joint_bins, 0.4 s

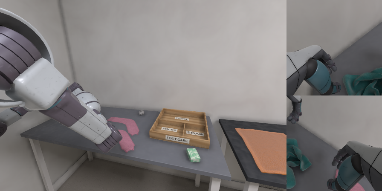R joints 45 11 -53 109 -5 -91 52, 647 108 155, 18 0 -98, 98 3 18, 43, tips 22 26 153, 30 90 154, 6 90 154. L joints 30 31 -1 101 34 -70 -1, 739 382 154, 17 -2 -98, -97 14 -17, 37, tips 21 -29 153, 30 -87 154, 6 -87 155. Torso joints 548. Base. Camera -190 -632 558, 91 30 -29, 30 -95 -4

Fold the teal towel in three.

133 103 126 89 122 126 142 92 128 128 128 128 128 128 128 128 128 139 123 116 101 125 129 122 79 128 128 128 128 128 128 128 128 128 127 128 128 128
